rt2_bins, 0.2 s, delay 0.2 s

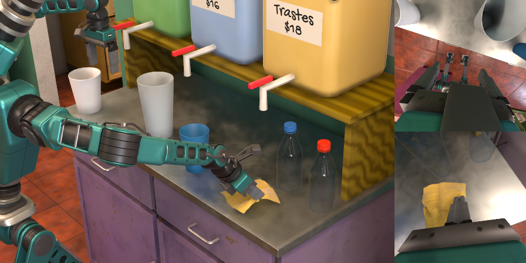R 437 -600 843, 60 -19 -78, -36 -93 -4, 2. L 434 12 1071, 0 0 -100, 0 -100 0, 94. Camera -725 -1549 1841, 62 63 -47, 69 -72 -5

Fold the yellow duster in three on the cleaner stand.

0 127 126 126 129 127 128 255 128 128 128 128 128 128 0
